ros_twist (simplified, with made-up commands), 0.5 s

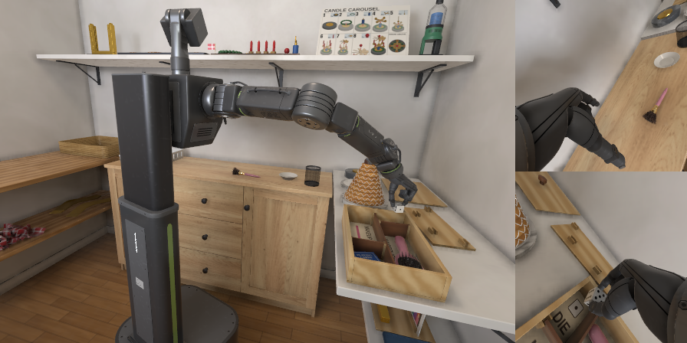R 325 -727 107, 0 1 -100, 58 -81 -1, 11, tips 13 22 104, 13 55 105, 5 38 52, -9 36 47, -18 35 43. L 499 221 280, 0 0 -100, -99 11 0, 61, tips 13 10 103, 13 -89 104, 5 -37 62, -8 -34 55, -18 -33 50. Base. Camera -596 -769 422, 80 53 -27, 56 -83 4

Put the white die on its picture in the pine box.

right_twist: {linear: {x: 0.002, y: 0.008, z: -0.033}, angular: {x: -0.02, y: 0.01, z: 0.00}}
right_gripper: {position: 0.000}
right_thumb: {thumb_x: 0.000, thumb_y: 0.000, thumb_z: 0.000}
right_index: {index_x: 0.000, index_y: 0.000, index_z: 0.000}
right_middle: {middle_x: 0.000, middle_y: 0.000, middle_z: 0.000}
right_ring: {ring_x: 0.000, ring_y: 0.000, ring_z: 0.000}
right_little: {little_x: 0.000, little_y: 0.000, little_z: 0.000}
left_twist: {linear: {x: 0.000, y: 0.000, z: 0.000}, angular: {x: 0.00, y: 0.00, z: 0.00}}
left_gripper: {position: 0.060}
left_thumb: {thumb_x: 0.000, thumb_y: 0.000, thumb_z: 0.000}
left_index: {index_x: 0.000, index_y: 0.000, index_z: 0.000}
left_middle: {middle_x: 0.000, middle_y: 0.000, middle_z: 0.000}
left_ring: {ring_x: 0.000, ring_y: 0.000, ring_z: 0.000}
left_little: {little_x: 0.000, little_y: 0.000, little_z: 0.000}
cmd_vel: {linear: {x: 0.000, y: 0.000}, angular: {z: 0.000}}
